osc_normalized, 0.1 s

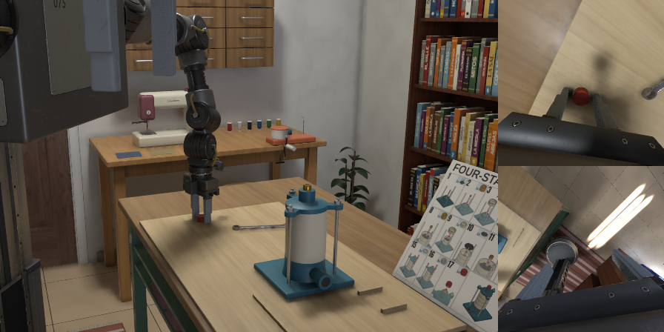R 425 -434 537, 0 0 -100, 0 -100 0, 110. L 161 558 25, 0 0 -100, 81 -58 0, 44. Base. Camera 622 -880 579, -21 94 -26, 98 22 0

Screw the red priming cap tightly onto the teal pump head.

[0.000, 0.000, 0.000, 0.000, 0.000, 0.000, -1.00, 0.000, 0.000, 0.000, 0.000, 0.000, 0.000, 0.50, 0.000, 0.000, 0.000]
